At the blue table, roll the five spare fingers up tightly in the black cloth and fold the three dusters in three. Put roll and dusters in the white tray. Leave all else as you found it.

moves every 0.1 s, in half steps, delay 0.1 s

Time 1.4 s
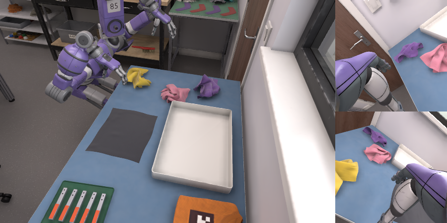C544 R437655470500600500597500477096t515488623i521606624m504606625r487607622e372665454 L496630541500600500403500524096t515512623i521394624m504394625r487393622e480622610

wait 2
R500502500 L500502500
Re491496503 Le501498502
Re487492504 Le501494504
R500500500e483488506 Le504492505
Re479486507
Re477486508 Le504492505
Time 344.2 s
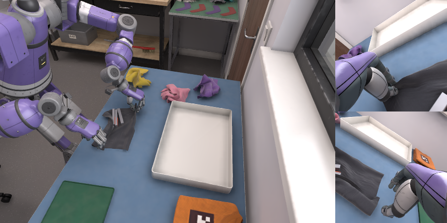C544 R430671385502600507597500476045t515517624i521577625m504577625r488578622e336636361 L466684444504600496400504503000t515468624i521453624m505454625r487453622e450610517

L503500501502512499500m501510494
L502500499502514499500
L503500501499514498500t505460481
L503500501499512498500m502509495e503488509
L503500501500510500500
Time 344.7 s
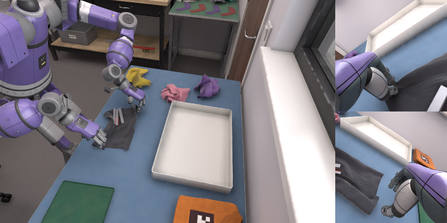C544 R430671385502600507597500476045t515517624i521577625m504577625r488578622e336636361 L467684445505600496401505515000t516466624i521452625m503456623r487453622e450609520

L502500499500508500500
hold
L500498500500502500500
hold
hold
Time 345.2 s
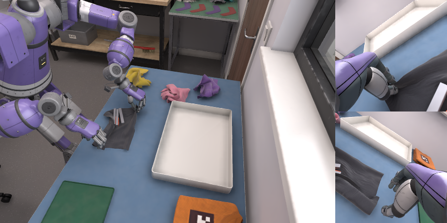C544 R430671385502600507597500476045t515517624i521577625m504577625r488578622e336636361 L467684445504600496402505520000t516466624i521452625m504456624r487453622e450607521

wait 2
L498504501t504465483i497520489m501506495r500499500
L497506499t502480492i499506496m500496499r499492500
Lt500498499i500490500m500488500r500488500
L500502500t499506501i500484502m500483502r500486500
Lt499509501i500485500m501483501r501489500
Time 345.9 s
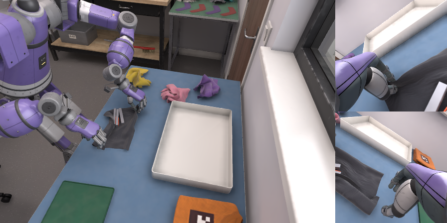C544 R430671385502600507597500476045t515517624i521577625m504577625r488578622e336636361 L467684444504600496402505520001t516463623i521446625m504447624r487443622e450608521

Lt499508501i500492500m500490501
Lt500503500i500498499m500497500
Li500501500
Lt500499500m500501500
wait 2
L500494500t500501500i500499500
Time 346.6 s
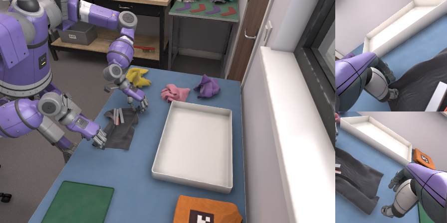C544 R430671385502600507597500476045t515517624i521577625m504577625r488578622e336636361 L467685444504600496402505520020t515471624i521436625m504435625r488435622e450608521

L500488500t500503500i500497500m500498500r500498500
L500480500
L500472500t500503500i500497500m500497500r500497500
L500470500t500503500i500497500m500497500r500497500
L498476501t500503500m500497500r500497500
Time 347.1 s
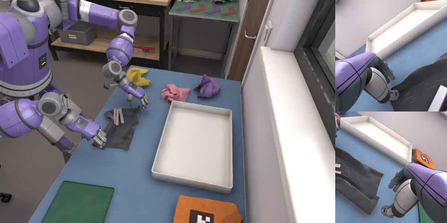C544 R430671385502600507597500476045t515517624i521577625m504577625r488578622e336636361 L467680444505600496402505520027t515474624i521432625m504433625r488432622e451606522

L496482499500498500500t500504500i500497500m500496500r500496500
L492488501500496500500e503490495
L483492499500492500500t500504500i500496500m500496500r500496500
L475492500498488501500
L468494500499486503500t500504500i500496500m500496500r500496500
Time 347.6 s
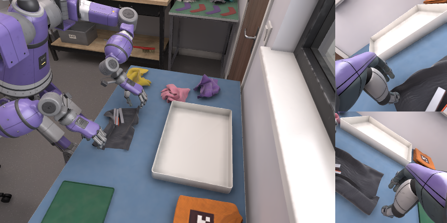C544 R430671385502600507597500476045t515517624i521577625m504577625r488578622e336636361 L464676444505600495401505516037t515479624i521427625m504427625r488426622e451604521

L466496501499486503500
L464498499501484502500t500504500i500496500m500497500r500497500
L464498499500484500500
L465498497498486501500t500504500i500496500m500497500r500496500e499510477
L470500497499486503500i500498500r500497500
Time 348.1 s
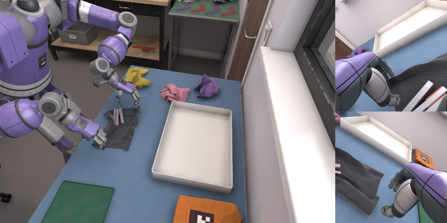C544 R430671385502600507597500476045t515517624i521577625m504577625r488578622e336636361 L455675444504600495400504501047t515484624i521422625m504423625r488422622e451608517

L472502497501486502500t501504500i500497500m500496500r500496500
L469504496501488502500t501502500r500498500
L470506493498488501500t500503500i500496500m500496500r500497500
L470506493498488501500i500498500m500498500
L473508494498488501500t500504500i500497500m500497500r500497500
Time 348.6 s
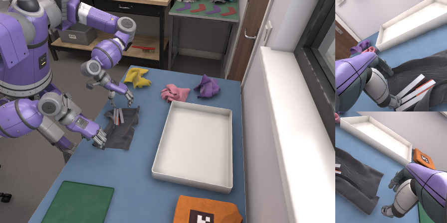C544 R430671385502600507597500476045t515517624i521577625m504577625r488578622e336636361 L447676443504600494401503489056t515488624i521418625m504417625r488417622e450612511

L475508494498490501500t500502500
L479508494500492500500t500503500i500497500m500497500r500497500
L484506495501494502500
L488506496501494502500
Le499500490
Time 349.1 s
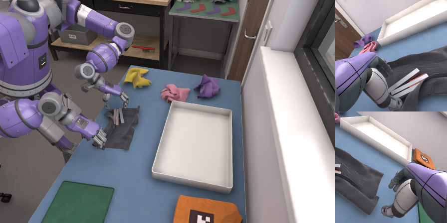C544 R430671385502600507597500476045t515517624i521577625m504577625r488578622e336636361 L441677442503600494402502481063t515492624i521414625m504414625r488414622e447617507

L497502499
hold
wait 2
L501502502t500499500i500501500m500501500r500501500
L501504504t500496500i500503500m500503500r500502500
L503508508t500494500m500501500r500504500
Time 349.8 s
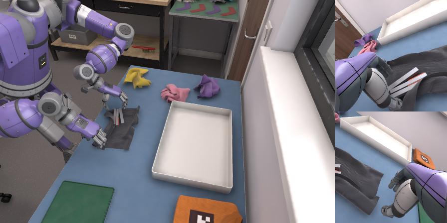C544 R430671385502600507597500476045t515517624i521577625m504577625r488578622e336636361 L440678442503600494402502481063t515492624i522414625m504414625r488413622e447617505

L503514509t501484499i499508500m500504500r500504500
L503518508t500499500i500501500m500501500
L501520504t501489499i500507500m500505500
L501520502t500506500i500499500m500502500
L501520502
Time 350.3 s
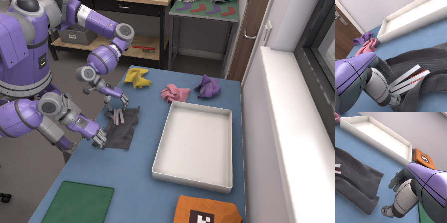C544 R430671385502600507597500476045t515517624i521577625m504577625r488578622e336636361 L441682443503600494402502481048t515482624i521420625m504418625r488418622e447618507

L500516500
L500514500
L500508500
L500506500
hold
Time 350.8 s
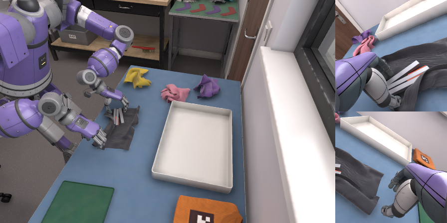C544 R430671385502600507597500476045t515517624i521577625m504577625r488578622e336636361 L441686444503600494402502481053t515487624i521419625m504419625r488418622e446620508

hold
hold
Lt500494500i500506500m500505500r500506500
Lt500488500i500511500m500511500r500511500
Lt500488500i500512500m500512500r500512500
Lt500499500i500501500m501500500r500506500
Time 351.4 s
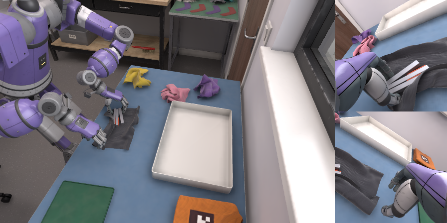C544 R430671385502600507597500476045t515517624i521577625m504577625r488578622e336636361 L441686444503600494402502481037t515479624i521427626m504427625r488426622e446621507

Lt500494499i500503499m500499499r500503500
Lt501486497i500507498m500501499
Lt501482496i500510498m500505499r500504499
Lm500504499r500505498
Lt501482496i499512498m500505499
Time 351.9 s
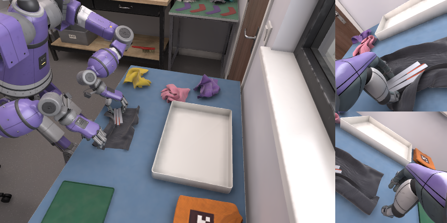C544 R430671385502600507597500476045t515517624i521577625m504577625r488578622e336636361 L441686444503600494402502481032t516476624i521429625m504429625r488430622e446621507

Lm500505499r500504499
Lr500503499
Li500512497
hold
hold
Li500511497
hold
Lt500481495r501502500
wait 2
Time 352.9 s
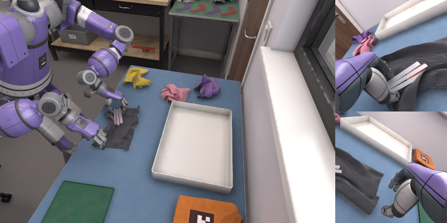C544 R430671385502600507597500476045t515517624i521577625m504577625r488578622e336636361 L441686444503600494402502481032t516477624i521430625m504430625r487431621e446621508

Lr500503499
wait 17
Lt500481495
hold
hold
Lr500502500
hold
hold
Lr501503499
hold
hold
hold
hold
hold
hold
Li499511497
Lr500502500
hold
hold
Lm500505498r500503499
hold
hold
hold
hold
hold
hold
Lt500481495r500502500
hold
hold
Lr501503499
hold
hold
Lr500502500
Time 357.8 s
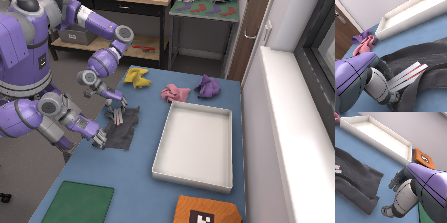C544 R430671385502600507597500476045t515517624i521577625m504577625r488578622e336636361 L441686444503600494402502481032t515477624i521430625m504430624r488431622e446621507

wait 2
Lr500503499
hold
L501498502
L501496502
L503494503500504500500e505488503
L503496503500506500500
L503496503500506500500
L501498502498506501500
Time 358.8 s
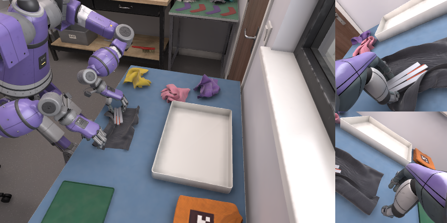C544 R430671385502600507597500476045t515517624i521577625m504577625r488578622e336636361 L441685444503600494402502483032t515477624i521430625m504430624r487431622e446619508

L501498502497506499500r500502500
L503500501499506498500
L503498501500506500500
L501498502500506500500t500481495r501503500
L501500502500506500500
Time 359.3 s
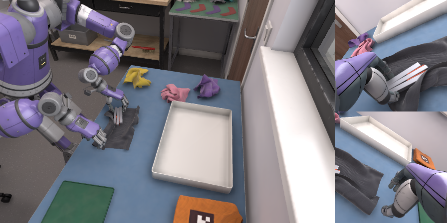C544 R430671385502600507597500476045t515517624i521577625m504577625r488578622e336636361 L442685444503600493401502488032t515477624i521430625m504430624r487431622e447618510

L500500500500506500500
L502500499500506500500r500504499
L503498501500508500500
L503498501500508500500
L500500500500506500500
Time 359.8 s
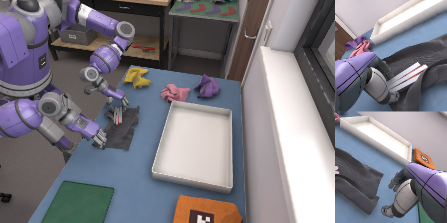C544 R430671385502600507597500476045t515517624i521577625m504577625r488578622e336636361 L442685445502600493400502494032t515477624i521430625m504430624r487431622e448617512

L500500500500506500500
L501500502500506500500
L503500501498506501500
L500500500498506501500
L500498500500506500500m501504499
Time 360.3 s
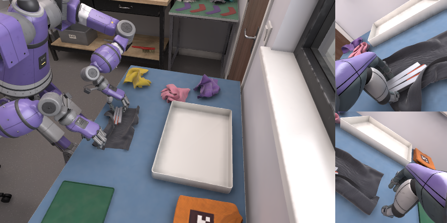C544 R430671385502600507597500476045t515517624i521577625m504577625r488578622e336636361 L443685445502600493400502500032t515477624i520430625m504430624r487431622e448616513

L500498500500506500500
L502500499500506500500
L502500499500506500500e504488501
L500500500500506500500
L500498500500508500500
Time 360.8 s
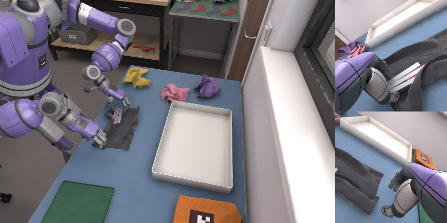C544 R430671385502600507597500476045t515517624i521577625m504577625r488578622e336636361 L443685445502600493400502506032t515477624i521430625m504430624r487431622e449614514

L500500500500506500500
L500500500500506500500i500511498
L500500500500506500500
L500500500500506500500
L502502499500506500500
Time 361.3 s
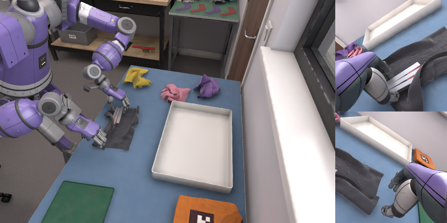C544 R430671385502600507597500476045t515517624i521577625m504577625r488578622e336636361 L443685445501600493401502512032t515477624i521429625m504430624r487431622e449613515

L502502499500506500500
L502500499500508500500
hold
L500500500500506500500i500511497
hold
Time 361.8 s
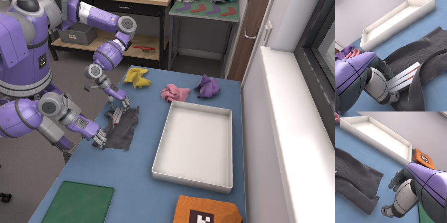C544 R430671385502600507597500476045t515517624i521577625m504577625r488578622e336636361 L443686445501600493402502517032t515477624i521430625m504430625r487431622e449612516

hold
L500500500500502500500
hold
Lm500504499
hold
